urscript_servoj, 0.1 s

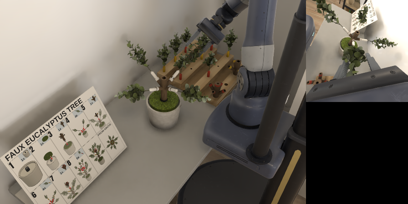R joints 46 23 110 47 79 -9, 364 -80 299, 30 73 -62, 76 21 61, 54. Torso joints 508. Base. Camera -218 965 1173, 43 -56 -71, -80 -60 -1
servoj([0.7981, 0.4084, 1.9230, 0.8274, 1.3747, -0.1515])
rq_move(129)
set_torso([0.508])
set_base([0.000, 0.000, 0.0000])

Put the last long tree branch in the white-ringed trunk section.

servoj([0.7871, 0.4088, 1.9317, 0.8340, 1.3624, -0.1531])
rq_move(152)
set_base([0.000, 0.000, 0.0003])
